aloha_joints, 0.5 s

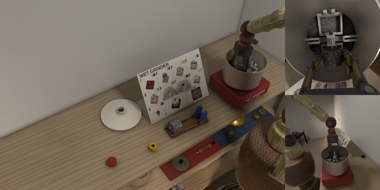R joints 31 -2 33 102 0 47 -105, 440 -245 198, 0 0 -100, -96 28 0, 70. Torso joints 280. Base. Camera -35 1078 1360, 46 -51 -73, -74 -67 -1
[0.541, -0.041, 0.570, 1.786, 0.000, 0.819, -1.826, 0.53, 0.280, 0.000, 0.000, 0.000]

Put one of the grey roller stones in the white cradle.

[0.541, -0.031, 0.583, 1.788, 0.000, 0.795, -1.826, 0.46, 0.280, 0.000, 0.000, 0.000]
